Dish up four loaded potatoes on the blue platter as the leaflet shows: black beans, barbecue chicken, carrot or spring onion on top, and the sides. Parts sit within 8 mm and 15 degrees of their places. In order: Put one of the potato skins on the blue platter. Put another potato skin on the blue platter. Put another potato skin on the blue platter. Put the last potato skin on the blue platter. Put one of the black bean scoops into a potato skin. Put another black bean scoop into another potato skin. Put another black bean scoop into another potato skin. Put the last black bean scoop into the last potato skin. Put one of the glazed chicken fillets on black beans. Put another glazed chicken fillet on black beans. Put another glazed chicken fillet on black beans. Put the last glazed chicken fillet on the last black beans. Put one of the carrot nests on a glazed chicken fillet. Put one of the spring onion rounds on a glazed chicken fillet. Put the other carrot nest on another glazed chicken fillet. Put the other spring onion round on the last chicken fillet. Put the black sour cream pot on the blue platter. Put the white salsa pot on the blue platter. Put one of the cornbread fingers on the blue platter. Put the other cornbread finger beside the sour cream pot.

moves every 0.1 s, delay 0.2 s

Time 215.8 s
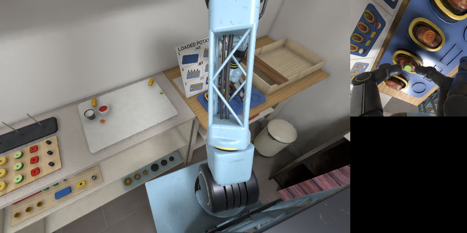C555 R574672414500600500585500447029t500472658i530624657m500525661r470624657e530522344

R466478491500494500500t500496500m500504499
R453486487499492500500i500503497r500503497
R446495485499491500500r500505496
R445499485499491500500t500499500
R445502485500491501500r500503497
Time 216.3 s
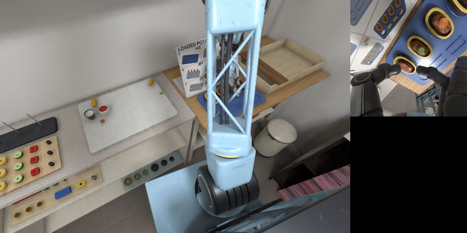C555 R555661409501600500590500457036t500469658i530622660m500528660r470622659e523513330

R445502485500490501500
R445502485500490500500i500504496
R445502485499491500500
R445502485499491501500
R445502485500491501500
